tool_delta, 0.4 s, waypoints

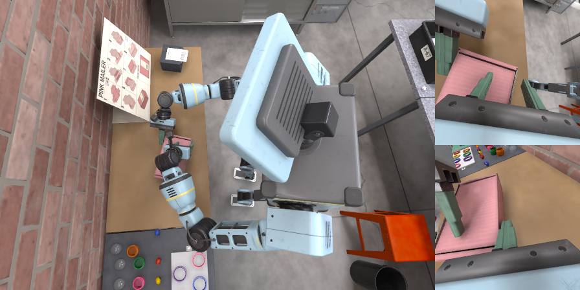R -217 1039 323, -12 58 -80, -99 0 16, 0. L -100 1005 299, 23 80 56, 97 -18 -15, 61. Base. Camera 1092, 5 96 29, 100 -6 0

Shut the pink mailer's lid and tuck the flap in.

R500502446496501503501 L510495470501499502460 B500500500
